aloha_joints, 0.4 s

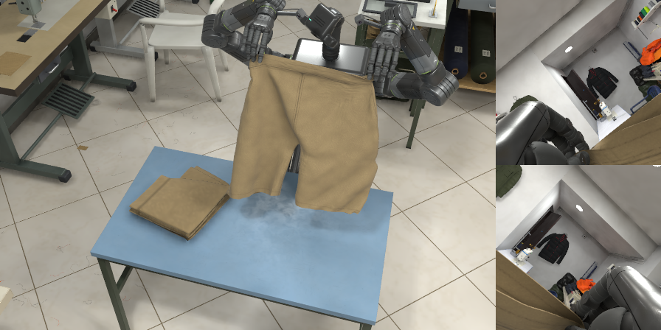R joints 153 35 -82 87 69 -81 47, 521 -162 661, 68 -4 -73, 73 6 68, 0, tips 16 39 124, 22 52 126, 3 47 125, -12 47 122, -28 87 110. L joints 135 33 -53 86 57 -91 38, 525 173 661, 67 -6 -74, -74 7 -67, 0, tips 18 -49 121, 21 -62 126, 4 -53 124, -12 -51 122, -28 -53 109. Torso joints 172. Base. Camera 1862 186 1565, -69 -20 -70, -27 96 -1
[2.348, 0.571, -0.922, 1.500, 0.995, -1.596, 0.666, 0.00, 0.018, -0.049, 0.121, 0.021, -0.062, 0.126, 0.004, -0.053, 0.124, -0.012, -0.051, 0.122, -0.028, -0.053, 0.109, 2.673, 0.615, -1.428, 1.510, 1.201, -1.418, 0.828, 0.00, 0.016, 0.039, 0.124, 0.022, 0.052, 0.126, 0.003, 0.047, 0.125, -0.012, 0.047, 0.122, -0.028, 0.087, 0.110, 0.172, 0.000, 0.000, 0.000]

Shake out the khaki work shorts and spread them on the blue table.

[2.114, 0.693, -0.973, 1.733, 0.896, -1.463, 0.790, 0.00, 0.021, -0.080, 0.100, 0.020, -0.033, 0.113, 0.005, -0.044, 0.119, -0.012, -0.051, 0.122, -0.028, -0.053, 0.109, 2.502, 0.721, -1.506, 1.741, 1.032, -1.306, 1.009, 0.00, 0.022, 0.081, 0.097, 0.018, 0.024, 0.111, 0.006, 0.034, 0.117, -0.012, 0.048, 0.122, -0.028, 0.088, 0.109, 0.171, 0.000, 0.000, 0.000]
